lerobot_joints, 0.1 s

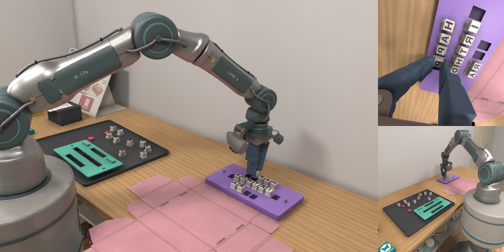R joints 17 58 68 0 54 -116, 691 -205 810, -1 0 -100, -99 -15 1, 16. Torso joints 145. Base. Camera -66 -869 1371, 55 74 -38, 81 -59 2
{"j1.pos": 17.2, "j2.pos": 58.2, "j3.pos": 68.2, "j4.pos": -0.2, "j5.pos": 53.9, "j6.pos": -115.7, "grip.pos": 18, "t1.pos": 145.0, "forward.pos": 0.0, "left.pos": 0.0, "turn_left.pos": 0.0}

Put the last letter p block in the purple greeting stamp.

{"j1.pos": 17.2, "j2.pos": 58.7, "j3.pos": 68.5, "j4.pos": -0.2, "j5.pos": 53.1, "j6.pos": -115.7, "grip.pos": 0, "t1.pos": 145.0, "forward.pos": 0.0, "left.pos": 0.0, "turn_left.pos": 0.0}
